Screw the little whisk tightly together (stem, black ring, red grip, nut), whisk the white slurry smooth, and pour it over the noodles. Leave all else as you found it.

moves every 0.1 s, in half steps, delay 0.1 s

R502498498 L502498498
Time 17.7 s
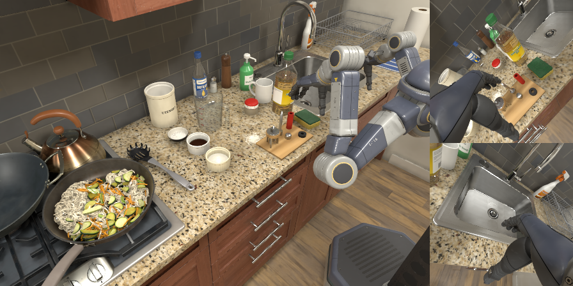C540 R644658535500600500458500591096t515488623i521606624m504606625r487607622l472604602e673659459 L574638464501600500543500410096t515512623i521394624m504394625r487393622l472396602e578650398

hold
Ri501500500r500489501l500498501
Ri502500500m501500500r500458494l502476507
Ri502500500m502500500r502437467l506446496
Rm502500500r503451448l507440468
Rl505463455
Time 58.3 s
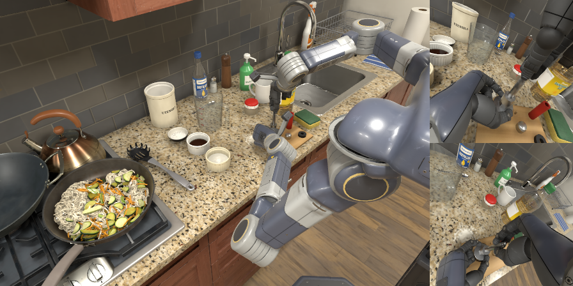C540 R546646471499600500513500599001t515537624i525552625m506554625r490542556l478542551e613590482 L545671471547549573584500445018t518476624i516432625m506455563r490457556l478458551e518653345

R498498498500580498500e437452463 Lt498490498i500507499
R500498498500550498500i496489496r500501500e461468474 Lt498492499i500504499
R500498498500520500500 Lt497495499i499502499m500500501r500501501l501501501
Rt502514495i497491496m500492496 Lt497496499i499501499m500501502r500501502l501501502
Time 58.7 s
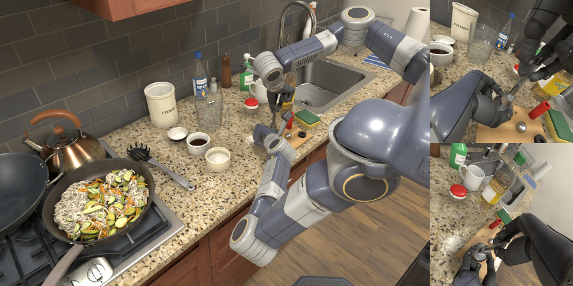C540 R546646471500600501558500581001t515537624i525553626m506554625r490543556l478542551e601579475 L545671471547549573584500445017t518476625i516432625m506455563r490456556l478458551e518653345

Rt502515495i497489496m500491496 Lt497497499i499500500m500501503r500501503l501501503
Lt497498499i499499500m500501504r500501503l501501503
R499498496500490498500t502511496i497493497m500494497r500499501l500499501e500490498 Lt497496499i499501500m500501504r500501503
R498498498500478498500t501502498i499502499m500502498r500498503l501498505e505472497 Lt498494499i500503500m500500502r500501501
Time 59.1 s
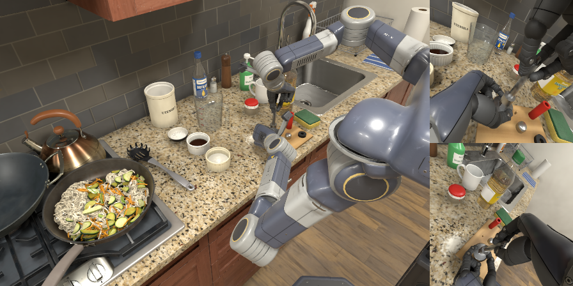C540 R546646471500600500558500581001t515538624i525553626m506554626r490543556l478542551e600579475 L545671471547549573584500445017t518476624i516432625m506456567r490458560l479460554e518653345

R498498498500448500500t500495501i500508500m500508500r500497507l501497506e525462506 Lt498491498i500506499m500500499r500500499l500500499
R500496498500414500500t500493501i498509499m500509500r500498508l501499506 Lt498490498i500507499m500500497r500499497l500499498
R504496499500398498500t500493501i498508499m500507500l500500504 Lt497492499i500505499m500500497
R504498499500394500500i499504499m500504500l500500503 Lt497494499i499503499l500499498
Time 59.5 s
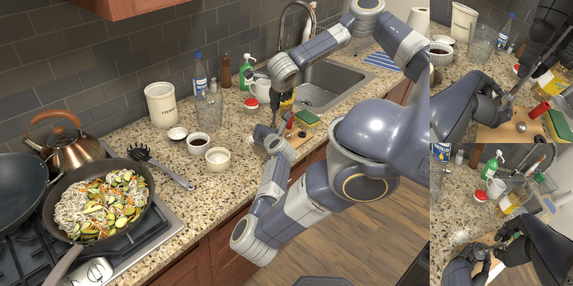C540 R546646471500600500514500599014t515533624i524561625m506562625r490540564l479539557e606572477 L545671471547549573584501445017t518476624i516432625m506456566r490458558l479459553e518653345

R502498500500392500500t500499500i500501500m500501500r500500501e601488526 Lt497495499i499502499m500499499l500500499
R502498500500392500500i500499500m500499500r500500501 Lt497497499i499501500m500500501r500500501l500500501
R502498498500400500500 Li499500500m500500503r500501502l501501502
R502498500500408500500 Li499501500r500501503l501501503
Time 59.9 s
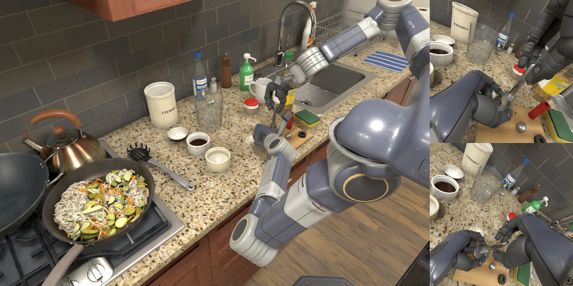C540 R547646470501600500437500578018t515531624i524563625m506564625r490540566l479539560e628570483 L545671471547549573584501445017t518476624i516432625m506456566r490458558l478459553e518653345

R502500500498414500500
R500500502498426502500e558528504 Lt498495499i500502499l500500501
R499498504500434502500 Lt498494499i500503499r499500499l500500499
R500500502500434500500 Lm500500499
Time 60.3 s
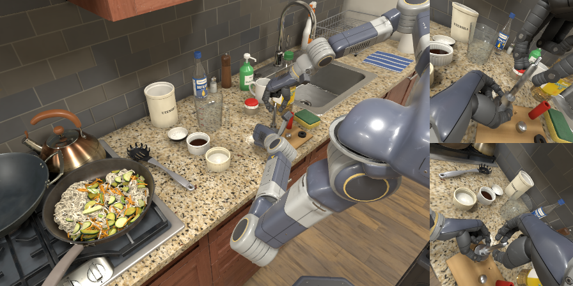C540 R547646470501600500404500527017t515531624i524563625m506563625r490540566l479539560e644574484 L545671471547549573584501445017t518476624i516431625m506456568r490459561l479460555e518653345

R500500500500434500500 Lt498490498i500508499m500500498r500499498l500499498
R500500500500434500500 Lt498486497i500511498m500500497r500499498
R502500500500430500500 Lt498487497m500500497r500499498l500499498
R502500500500422500500e469560506 Lt498489497i500508498r500499498l500499498
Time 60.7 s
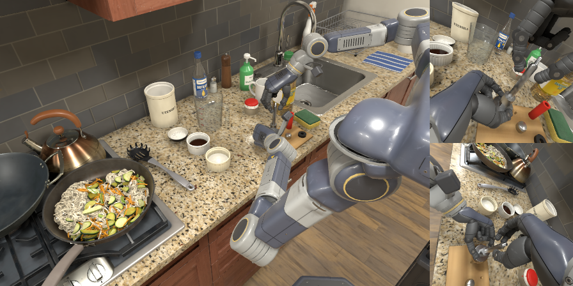C540 R547646471501600500403501478017t515531624i524563625m506563625r490540566l479539560e648585485 L545671471547549573584501445017t518476624i516432625m506456565r490458558l478459553e518653345

R500500500500412500500 Lt498492498i500505499m500499498r500499498
R498500500502402500500e427536502 Lt498494499i500503500m500499500r500500499
R500500498502396500500 Lt498496499i500501500m500500502r500501501l501501501
R500500498500392500500e392504491 Lt497497500m500501503r500501503l501501502
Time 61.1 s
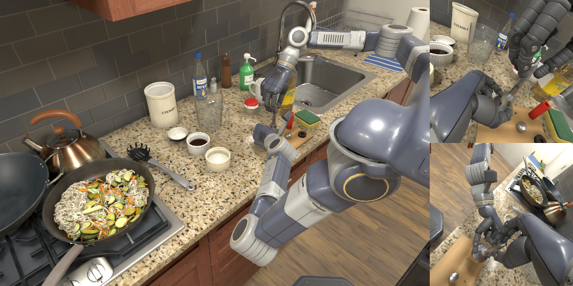C540 R547646471500600501439500421017t515531624i524563625m506563625r490540566l479539560e638596486 L545671471547549573584501445017t518476624i516432625m506455564r490457556l478458551e518653345

R500500500500392498500 Li499499500m500501504r500501504l501501503
R500498500502402498500e396484475 Lt497498500m500501504l500501503
R500500500502416500500 Li499498500r500501503l500501503
R502500500502444500500 Lt497499499m500500503
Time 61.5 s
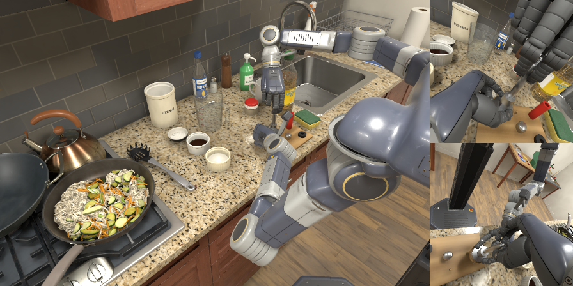C540 R546645471500600500511500401017t515531624i524563625m506563625r490540566l479539560e616595483 L545671471548549573584500445016t518476625i516432625m506457569r490459561l478460555e518653345

R502500498502476498500 Lr500501502l501500502
Lm500500502r500500502
Lt497495499i499503500r500500501
Ri500501500 Lt498490498i500507499m500500498r500499498l500500499
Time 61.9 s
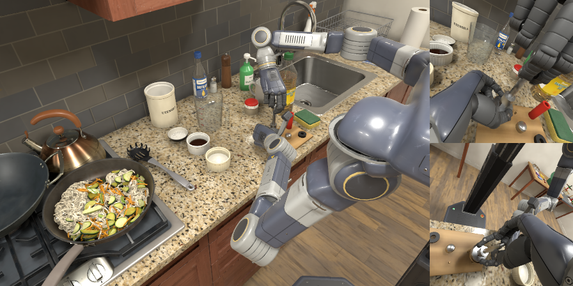C540 R547646471500600500529500404017t515531624i524563625m506563625r490540566l479539560e609594480 L545671471547549573584500445016t518476624i516431625m506457571r490459563l479460557e518653345

Rt500505500i500496500m500496500 Lt499485497i501512497m500500497r500500497l500500498
R500500500500502500500 Lt498487497i500510497m500500497l500500498
R502500500500504500500m500496500 Lt498490498i500507498m500500497r500500497l501499498
R502500498500504500500t500499500i500496500m500496500 Lt498492498i500504499m500500497l501499498
R502500498500506500500m500496501 Lt498494499i500503500r500499498l500499498
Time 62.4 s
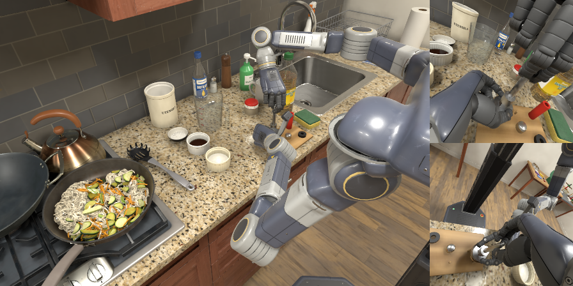C540 R546646471500600501527500404011t515534625i524559625m506559625r490540566l479539560e609594480 L545671471548549573584500445016t518476624i516432625m506457568r490459560l479460555e518653345

R500500498500512500500i500496500m500496500 Lt497495499i499502500m500499499
R500500498500536502500i500496500m500495500e535500513
R502500498500572502500i500496500m500495500 Lt497496499m500500501r499500501l500500501
R504498501500594500500i500495500e598512524 Lt497497500i499500500m500500502l500501501
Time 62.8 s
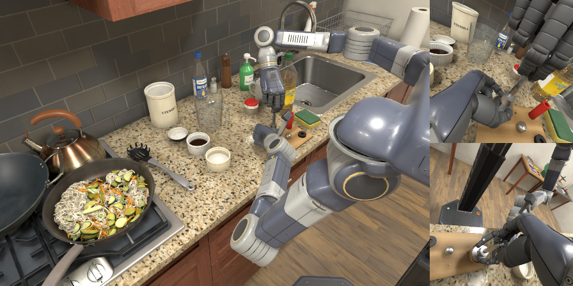C540 R546646471500600501513501401008t515532625i524555625m506554625r490540566l479539560e613595482 L545671471548549573584500445017t518476624i516432625m506456565r490458558l479459553e518653345

R504498501500600500500t500507499i499499500m500499499 Lt497498500i499499500m500500503r500500502l500501502
R502500498500602502500t501513496i499497498m500496496r500500498l500501498e599500512 Lm500500503r500500503l501501502
R502500498500602502500t502519494i498495497m499492495r500500497l501500497 Lt497499499m500500503l501501502
R502498498500596502500m499490495r500500497l501501497e581476499 Li499498500r500501502l501501502
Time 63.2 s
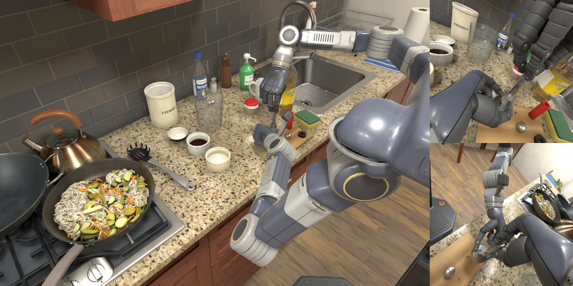C540 R547646471501600501443501418004t514533624i523552625m506554626r490540566l479539559e634596486 L545671471547549573584500445017t518476625i516432625m506456569r490459561l478460555e518653345

R501498496500590502500t504516495i499494498m499488495r500500497l501501497e559450496 Lm500500502r500501502e502498502
R499498496500582502500m499488494r500500497e535422495 Lt498496499i500501500l500500501
R501498494500572502500r500500497l500500498 Lt498492499i500505499m500500499r500500499l500499499
R501498496500566502500t505516495r500500497l500500498 Lt498486497i500511498m500500497r500500497l500499498
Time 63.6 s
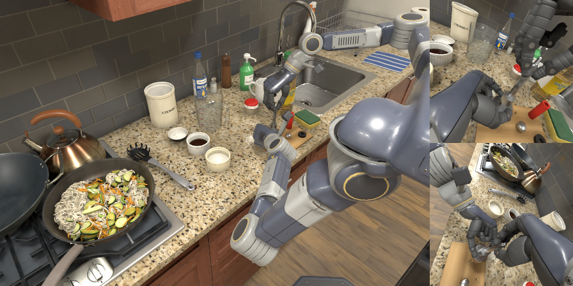C540 R547646471500600500404500473002t513535624i524552625m506554626r490540561l479540555e647585486 L546671471548549573584500445017t518476624i516431625m506456571r490460563l479461557e518653345

R501498496500564500500e489450492 Lt499484496i501513497
R499500494500564498500i498493497m501491495r500501497l500501498e482492501 Lt499485496i501511497m500500497r500500497l501499498
R499500494500566500500 Lt498488497i500508498m500500497r500499497l501499498
R499500496502570500500m500493496l500501498 Lt498491498i499505499m500500497l500499498
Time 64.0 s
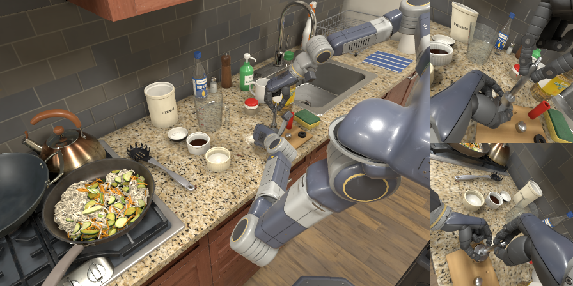C540 R547646471501600500402501522001t515536624i524553625m505552625r491540558l479541553e646576484 L546671471548549573584501445017t518476624i517432625m506456568r490460560l479460555e518653345

R497500495502580500500t501514495r499501499 Lt498492498i499504499m500500497r500499498l500500498
R497500495500590500500 Lt498494499i499503499m500499498
R497500495500598500500t502515495i497490496m500490495r499502499e398498492 Li499502499m500499500
R497498495500600500500 Li500503499m500500501r500499501
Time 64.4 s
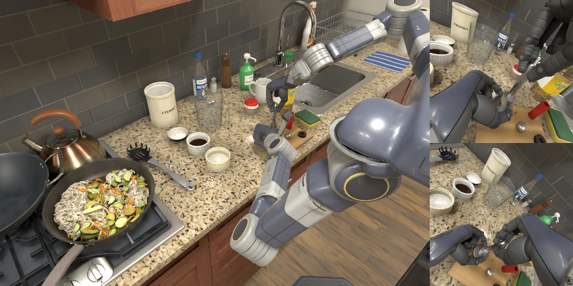C540 R547646471500600500432500573001t515537624i525554625m506552625r490541557l478542551e634576485 L546671471547549573584501445017t518476624i516432625m506456564r490458557l479459552e518653345

R497498495502600500500m499491496e394510479 Lt498491498i500506499r500499500
R497500495502600498500 Lt498488497i500509498m500500499
R497500495500590498500e417522474 Lt498487497i500510498r499499499l500499499
R498498498500572498500e439496473 Lr499499498
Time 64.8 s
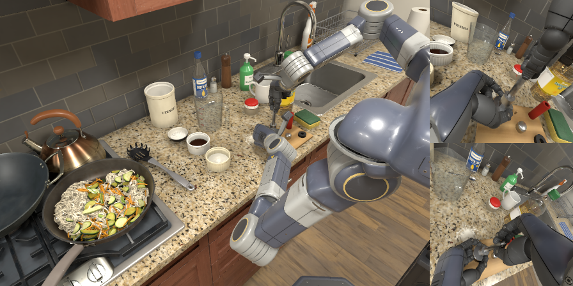C540 R546646471500600500501500600000t515537624i525554625m506551625r490543556l478542551e613577481 L545671471547549573584500445017t518476624i516432625m506456565r490458558l479459552e518653345

R500498498500542498500t502515494 Lt498488497i500509498m500500499
R498498498500516500500e483490490 Lt498489498i500508499
Rt502513495i497492497m500494497 Lt498491498i500506499
Rt502511497i497493498m501495498 Lt498492498i500505499
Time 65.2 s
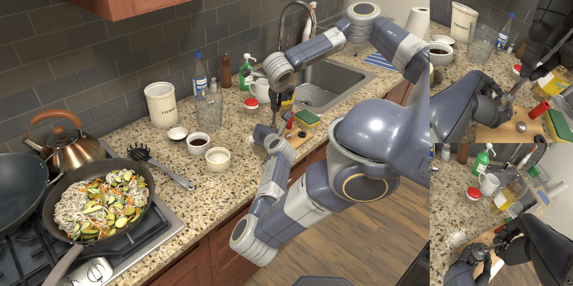C540 R546646471500600500536500593000t514538623i525554625m505550625r490543556l478542551e604577477 L545671471547549573584501445017t518476624i516432625m506455563r490457556l478458551e518653345

Rt502510497m500495498 Lt497495499i499502499m500500501r500500501
R500498498500492500500t502506498i498496498m500499498r500500502l500500501 Lt497496500i499501500m500500502r500501502l501501502
R500498498500478500500t501499499i499502499m500506499r500498506l501497503 Lt497497500i499500500m500501504r500501503l501501503
R500498498500448500500t501494500i500507499m501511500r500498505l501498505 Lt497496499i499502500r500501503
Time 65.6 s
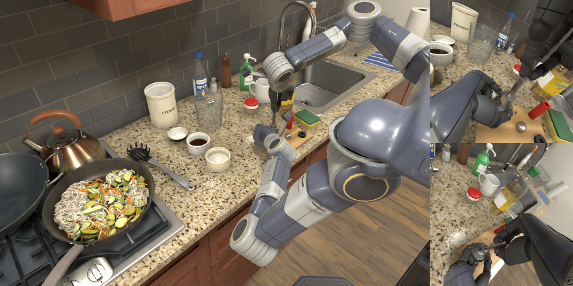C540 R546646471500600500533500594000t514538624i525555626m505551625r490543556l478542551e605576477 L545671471547549573584500445017t518475624i516432625m506455564r490457557l478459552e518653345

R502498500500418500500t500492501i499506499m501511501r500498507l500499504e567480524 Lt497497499i499501500
R504498501500402500500i499504499m501510501l500500503 Lt496498499i499500500m500500502r500501502l500501502
R504500501500400500500m501506501r500500504e596482522 Lt497498500i499499500m500500502
R502500498500400500500t500499500m500501500l500500502 Lt497499500m500500503r500501502l500501502
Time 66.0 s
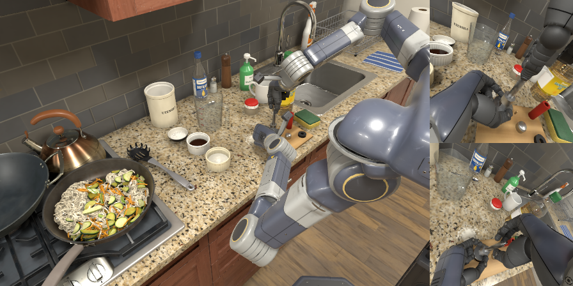C540 R546646471500600500479500598016t515531624i524562625m506563625r490540564l478539556e618573481 L545671471547549573584501445016t518476624i516432625m506456567r490458560l479460554e518653345

R502498498500400500500m500498500e603498513 Li499498500
R502498500500410500500i500499501l500500502 Lm500500502r500500502l501500502
R502500500498418500500l501500501 Lm500500502r500500502
R502502500498424500500l501500501 Lt497498499i499500500
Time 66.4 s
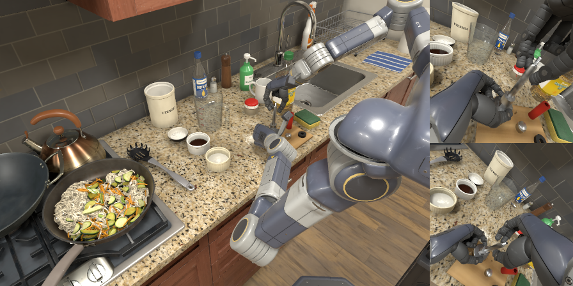C540 R547646471501600501418500558017t515531624i524563625m507563625r490540566l478539559e638571484 L545671471547549573584501445016t518475625i516431625m506457570r490459562l478461557e518653345

R500500502500430502500 Lt498496499i500502500m500499500r500500499
R500498502500434502500 Lt498495499i500503500m500500498r500500498l500500498
R500498502500434500500 Lt498492498i500506499m500500497r500500497
R502500500500432500500 Li500505499m500500497r500500497l501500498
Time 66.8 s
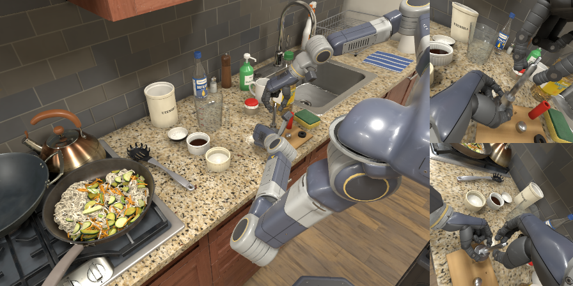C540 R547646471500600500400500507017t515531624i524562626m507563625r490540566l479539559e648577485 L545671471547549573584501445016t518475624i516432625m506456571r490459563l479460557e518653345

R502502500500428500500 Lt497494499i499504499m500500497r500500497l501499498
R500500500500422500500 Lt497495499i499503499m500500497l500499498
R500500498502410500500e443548504 Lr500499498
R500500498502402500500 Li500502500r500499499
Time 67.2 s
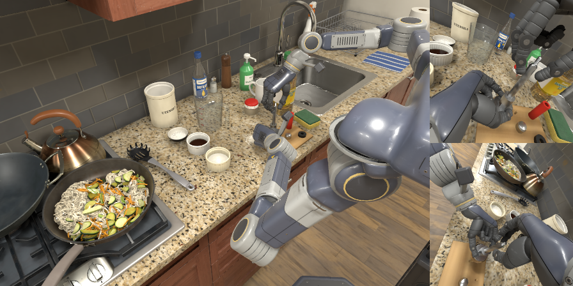C540 R547646471500600500411500454017t515531624i524562626m507563625r490540566l479539559e645593486 L545671471547549573584501445016t518476624i516432625m506456567r490459559l479460554e518653345

R498500500502400500500e409514497 Lt498493499i500504500
R500502498500398498500 Lt498492498i500505499m500499499r500499499l500499499
R500500500500398498500e389490482 Lt498493499i500504499
R500498500500406500500 Lt497495499i499502499
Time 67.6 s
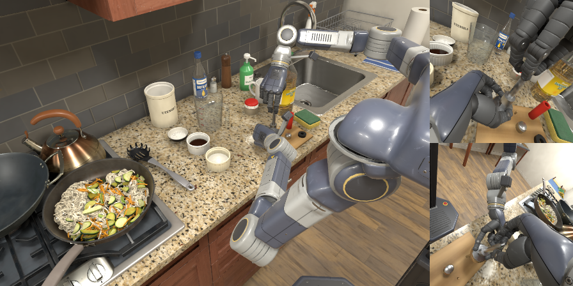C540 R547646471500600500467500406017t515531624i524562626m507563625r490540566l479539559e627597485 L545671471547549573584501445016t518476624i516432625m506456565r490458558l478459553e518653345

R500498500502420500500 Lt497496499i499501500m500500501r500500501l501501501
R502500498502442498500e436484479 Lm500501502r500501502
R502500498502472498500 Lt497495499i499502500
hold
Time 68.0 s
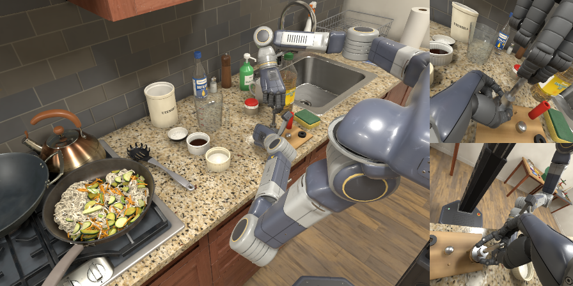C540 R546646471500600499526499403017t515531624i524562626m507563625r490540566l479539559e609594481 L545671471548549573584500445017t518476624i516432625m506456566r490458559l479459553e518653346

Lt497496499
Lt497497500i499501500m500500501l500500501
Rt500504500i500494499m500495500 Lt497498500i499499500m500500502r500500501
Lm500500502r500500502l500500502
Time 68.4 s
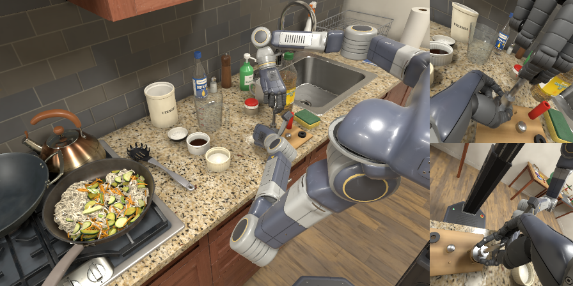C540 R546646471500600500529500404017t515531624i524562626m507563625r490540566l479539559e608593480 L545671471547549573584501445016t518476624i516432625m506456567r490459560l479460554e518653345

R500500500500502500500t500504500i500494500m500495500 Lt497499499m500500503r500501502
R502500500500504500500t500499500i500496500m500495500 Li499498500r500501502l501501502
R502500498500506500500i500495500m500495500 Lm500500502r500500502
R502500498500510500500i500494500m500495500 Lt497496499i499501500
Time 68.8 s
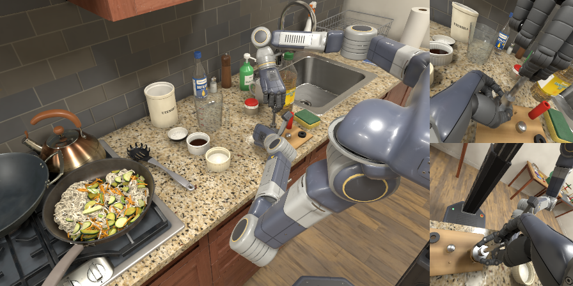C540 R546646471500600500527500404008t515533624i524556626m507557625r490540566l479539559e609593480 L545671471547549573584501445017t518476624i516431625m506456570r490459562l479460556e518653346

R500500498500530500500t500504499i499499499m500499499 Lt498492499i500506499m500500499r500500499l500500499
R502500500502566502500t501510498i498497498m499497498r500500498l500500498 Lt498487497i500511498m500500497r500500497l500499498
R502500500502592502500t502515496i498495497m499495497r500500497e595514526 Lt498486497i501512497
R502498498500600502500t502511497i499495498l501500497 Lt498488497i500509498m500500497r500500497l500499498
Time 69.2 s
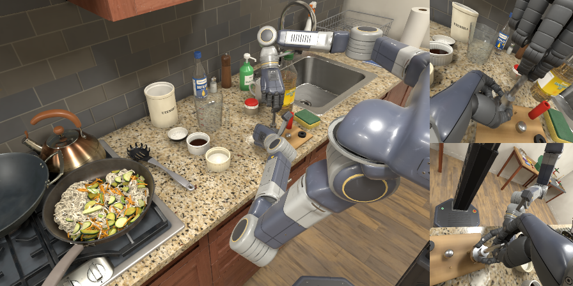C540 R546646471500600501500501400005t514534624i523554625m506554625r490540566l479539559e616596483 L545671471548549573584500445016t518475624i516432625m506456570r490459562l479460556e518653346

R503498496498600502500t503511496i499493497m500494497r500500497e601502512 Lt498491498i500506499m500500497r500500497l500499498
R501498496498600502500t504513496r500500497l501501498 Lt498493498i500503499m500500497l500499498
R501498496500598500500t504515495i498493497m500493496r500500497l500500498e581472501 Lt498495499i500502500m500499498r499499499
R501498494500590500500m499493496r500500497l500500498 Lt497496499i499501500m500499500
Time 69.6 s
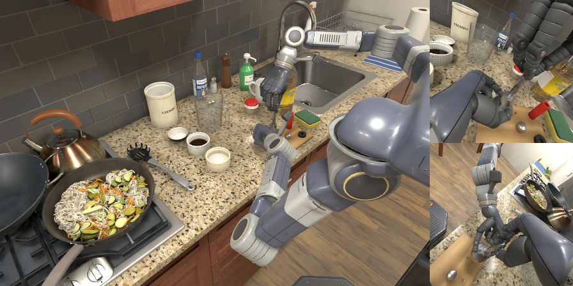C540 R546646471500600501431500428003t513535624i524553625m506553625r490540562l479540556e638596486 L545671471547549573584501445016t518476624i516432625m506456566r491459558l478459553e518653345

R501498494500584502500l500500498e537428495 Lt497494499i499503499m500500502r500499501l500501501
R501498494500574502500t505514495r500501497l500501498e515412492 Lm500500501
R501498496500566500500 Lt498495499i500502499
R499498496500562500500e487446492 Lt498493499i500503500
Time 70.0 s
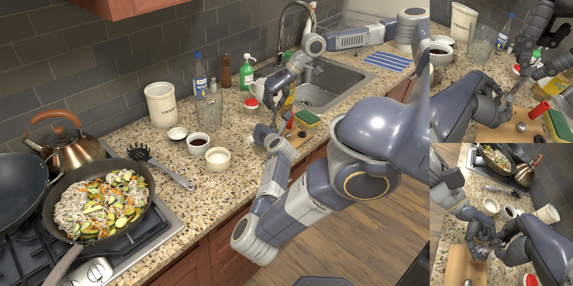C540 R547646471500600500401500483002t513536624i524553625m506553625r490540559l479540553e648582485 L546671471547549573584501445017t517476624i516432625m506456566r490458559l478460554e518653345

R499498496500562500500r500501498l500501498e484484498 Lt498489498i500507499m500500499r500500499l501499499
R499498496500564498500e473502502 Lt498487497i500510498m500500498r499499498l501499498
R499498496500568498500 Lt498489497i500508498
R496500497502576500500i498492497r500502499 Lt498492498i500505499m500499498r500499498l500499498
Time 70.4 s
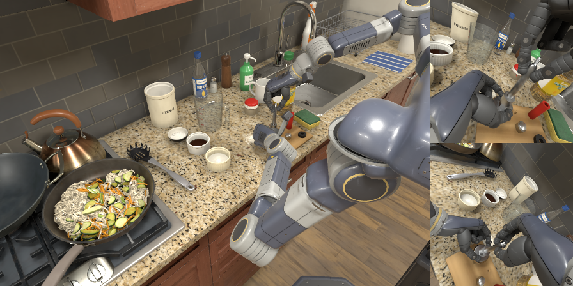C540 R547646471500600499405500531002t513536623i524553625m506554624r490542557l478541551e645575484 L546671471547549573584501445017t518476624i516432625m506456565r490458558l479459553e518653345

R496500497502588500500e417494498 Lt498494499i499502500r500500499l500500499
R496498497502596498500 Lt497495499m500500501r500500501l500500501
R496498499502600498500e391502487 Li499501500m500501502r500501502l500501502
R496498499500602498500 Lt497496500i499500500m500501503r500501503l501501502
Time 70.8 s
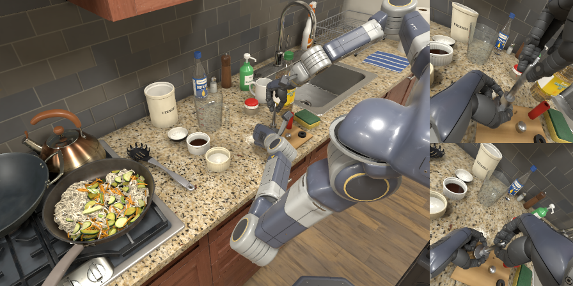C540 R546646471499600499442500582002t513536623i524554625m505554624r490543556l478542551e630575484 L545670471547549573584501445017t518476624i516432625m506455564r490457557l478459552e518653345

R498498500500602498500e397514473 Lt497497500m500501503l501501502
R498498498502602498500e404514468 Lt497498500i499499500m500500503r500501503l501501502
R498500498503602496500e411490459 Lt497499499m500500503l500501503
R498498498500592498500e424464453 Li499498500m500500503r500501503
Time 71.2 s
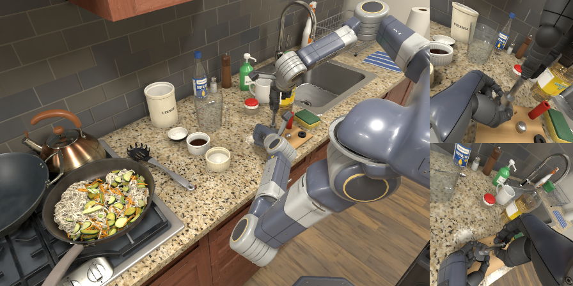C540 R546646471499600500516500599002t513536623i524554625m505554624r490543556l478542551e609577479 L545671471547549573584500445016t518475625i516432625m506456568r490459560l479460554e518653345

R498498498500578500500e443464458 Lm500500503l500500502
R498498498500554498500 Lt497498500i499500500
R498496498500524498500 Lt498493499i500504499m500500499l501500500
Lt498489498i500508498m500500497r500499497l501499498
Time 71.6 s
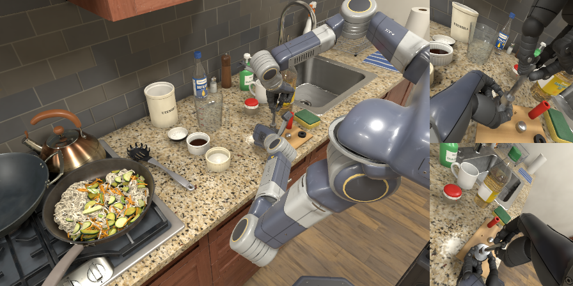C540 R546646471500600501567500574002t513537623i524554625m505553624r490543556l478542551e598572472 L545671471548549573584500445016t518475624i516431625m506456571r490460563l478460557e518653346

Lr500500497
Rt505512496i498491496 Lt497490498i500507499m500500497r500500497l500500498
R498498498500494500500t503506498i499496498m500497498 Lt497491498i500506499m500500497r500500497l500500498
R500498498500484500500t499500500i499500500m500501500 Lt497493498i500505499m500500497l500500498
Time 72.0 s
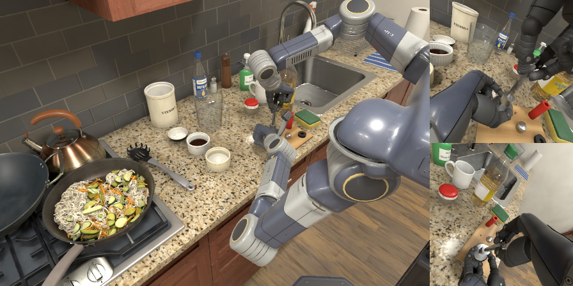C540 R546646471500600501569500573002t514537623i524554625m506553624r490543556l478542551e597572472 L545671471547549573584500445016t518475624i516432625m506456568r490459560l479460555e518653345

R500498500500456500500t500498500i500502500m500502500e518478505 Lt497494499i500503500r500499498l500499498
R500498500500422500500t500497500i500502500m500503500 Lt497496499i499502500
R500498498500402500500t500496500i500503499m500504500e558466520 Li499501500m500500501r500499501l500500501
R500498498500396500500m500504500 Lt496498500i499500500m500500503r500500502
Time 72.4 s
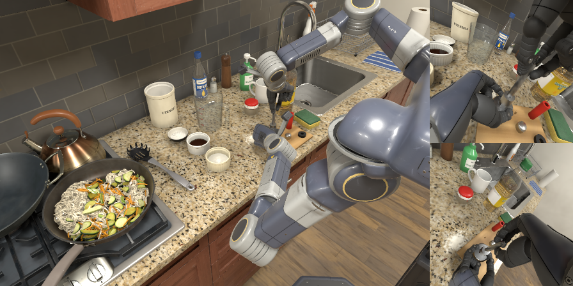C540 R546646471500600500540500592006t513535623i524557626m505556624r490543556l478542551e602568473 L545671471548549573584500445016t519475624i516432625m506456565r490459558l478459552e518653345

R502498498500396500500t500499500i499502500e588496535 Li499499500m500500504r500500503l501501503
R502498498500396500500m500501500 Lt497499500r500501503
R502500498500400500500t500501500e603516531 Lm500500503r500501503l500501502
R503500496500406500500e601532526 Li499498500l500500502
